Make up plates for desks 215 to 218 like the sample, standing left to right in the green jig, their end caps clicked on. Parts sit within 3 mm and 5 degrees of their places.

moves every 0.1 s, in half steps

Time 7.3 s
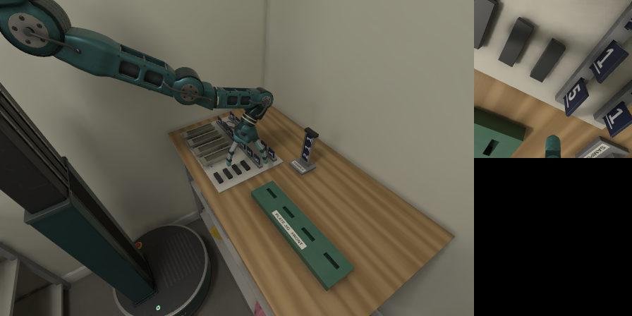C543 R501657420500600500584500555148t500416653i573542653m427542653e458575409

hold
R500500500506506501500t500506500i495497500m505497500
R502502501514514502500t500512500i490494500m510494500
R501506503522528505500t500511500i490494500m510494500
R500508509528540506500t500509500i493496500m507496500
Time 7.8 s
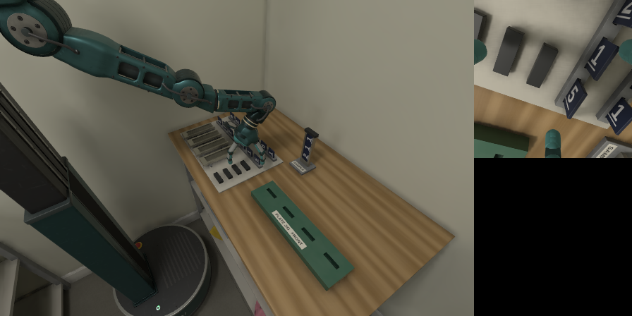C543 R501658421499599511591497542128t500428653i562536653m438536653e459575406

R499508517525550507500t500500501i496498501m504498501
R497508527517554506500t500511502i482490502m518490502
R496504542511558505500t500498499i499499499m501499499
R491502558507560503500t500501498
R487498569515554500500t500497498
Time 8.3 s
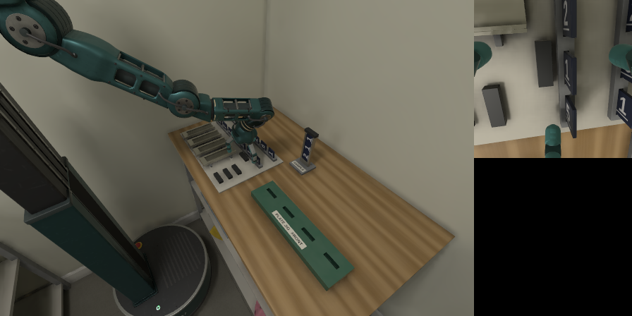C543 R500659432505597524600497491118t500431652i557533653m443533653e455581401

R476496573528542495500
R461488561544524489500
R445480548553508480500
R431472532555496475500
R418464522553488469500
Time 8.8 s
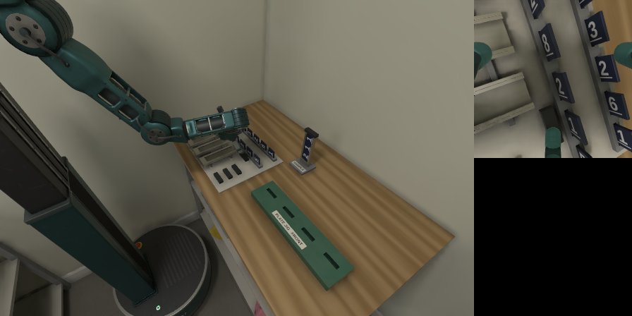C543 R488653446521578559597492476121t500431652i559534652m441534652e431601395

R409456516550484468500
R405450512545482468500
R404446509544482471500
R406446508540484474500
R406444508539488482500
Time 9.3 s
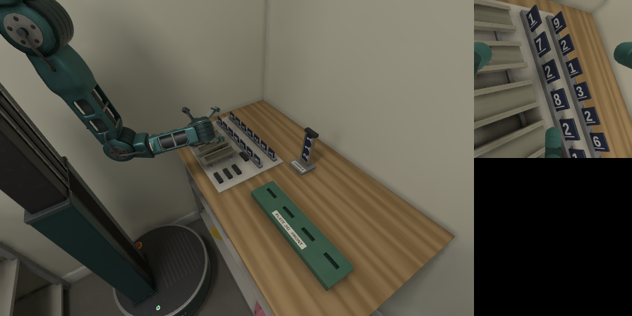C543 R463639450527543586595475483121t500431652i559534652m441534652e402611387

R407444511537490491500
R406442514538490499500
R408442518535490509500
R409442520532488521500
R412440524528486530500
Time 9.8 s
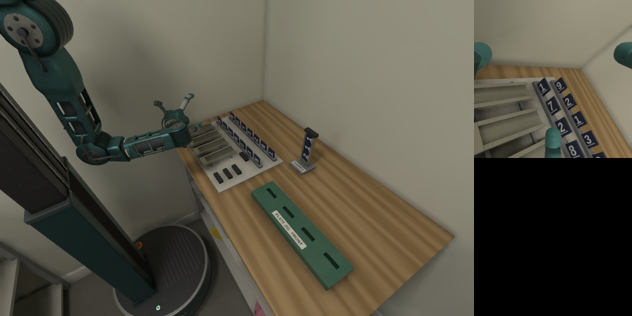C543 R439622454518517597598489484121t500431652i559534652m441534652e382611384

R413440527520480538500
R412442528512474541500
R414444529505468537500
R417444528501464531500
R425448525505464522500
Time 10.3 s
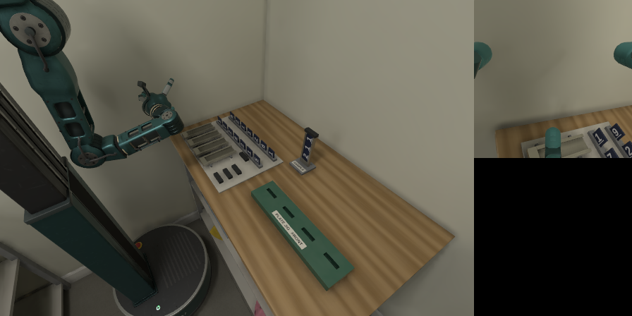C543 R418608461492512599598519506121t500431652i559534652m441534652e379610380

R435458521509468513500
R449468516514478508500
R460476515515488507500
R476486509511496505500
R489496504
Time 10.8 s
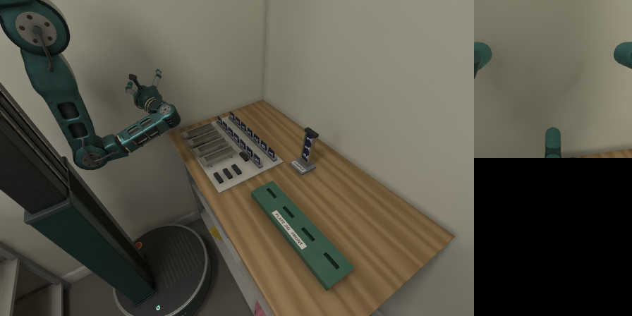C543 R404600466475501597594526524121t500431652i559534652m441534652e381611378

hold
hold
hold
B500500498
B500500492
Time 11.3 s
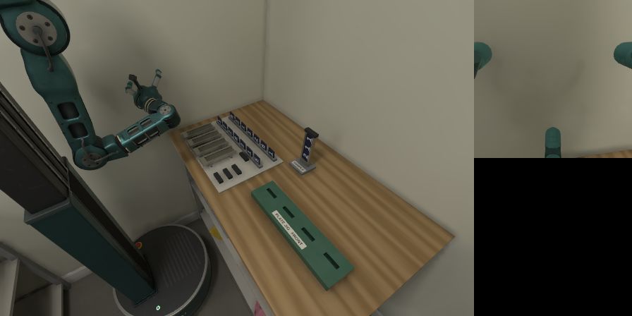C543 R405600466475500597594526524121t500431652i559534652m441534652e380611378

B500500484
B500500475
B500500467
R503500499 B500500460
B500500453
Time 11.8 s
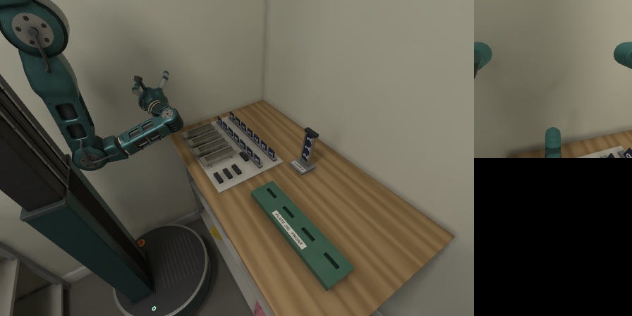C543 R415600462486500599596526514121t500431652i559534652m441534652e381611378

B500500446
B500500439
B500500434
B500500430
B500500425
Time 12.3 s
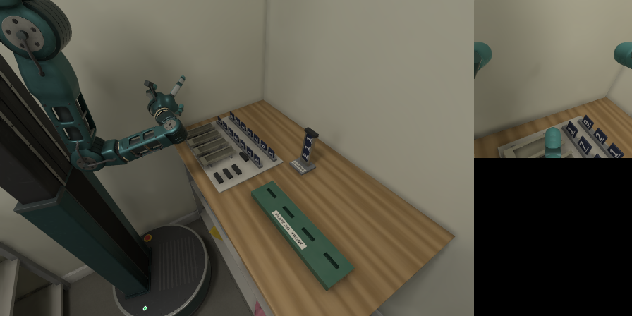C543 R434600450509500600596526491121t500431652i559534652m441534652e382611376

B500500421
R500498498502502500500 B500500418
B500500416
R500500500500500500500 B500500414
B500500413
